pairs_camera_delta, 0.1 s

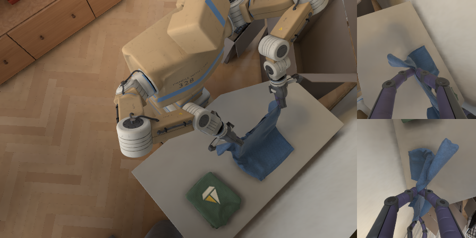R 244 85 959, 63 31 72, -51 -53 68, 0, tips 0 -4 146, 0 8 148. L 433 -60 1008, 37 56 74, 12 76 -63, 0, tips 0 5 147, 0 -11 148. Base. Camera 1941, -2 -28 -96

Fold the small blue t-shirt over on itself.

R: position x=+11 y=+5 z=-30 rotation rx=-1.8 ry=-0.2 rz=+1.1 thumb thumb_x=+0 thumb_y=+24 thumb_z=-15 index index_x=+0 index_y=-36 index_z=-23 | L: position x=+10 y=+5 z=-27 rotation rx=-2.5 ry=-0.2 rz=-0.6 thumb thumb_x=+0 thumb_y=-24 thumb_z=-15 index index_x=+0 index_y=+36 index_z=-22 | base forward=+0 left=+0 turn_left=+0.0
